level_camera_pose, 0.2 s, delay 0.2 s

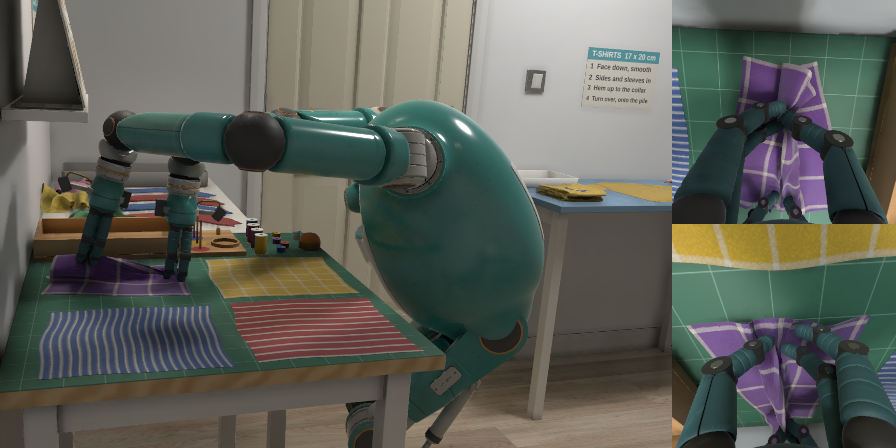R -280 394 1277, -9 99 -6, 32 -3 -95, 14, tips 0 -19 146, 12 20 146, -12 4 147. L -425 361 1233, -26 96 -11, -32 2 95, 0, tips 0 5 143, 12 -6 146, -12 -8 145. Base. Camera 412, 1 22 98, 100 -6 0
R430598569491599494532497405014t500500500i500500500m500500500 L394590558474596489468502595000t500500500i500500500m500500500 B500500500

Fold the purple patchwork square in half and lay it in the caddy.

R430599569491599493532496405000t500528487i500480493m500481489 Lt500493497i500509497m500504499
